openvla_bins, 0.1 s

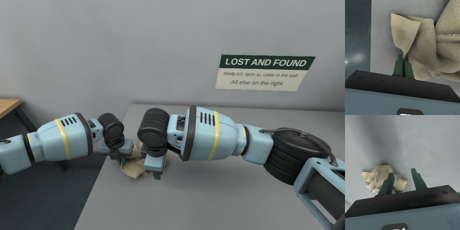R -44 177 530, -1 71 70, -14 69 -71, 47. L -210 197 668, -1 77 64, 100 2 -1, 4. Base. Head 0 40. Camera 603, 0 -77 -64

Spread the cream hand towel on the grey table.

128 128 128 128 128 128 108 127 122 124 128 125 126 12 128 128 128 128 128
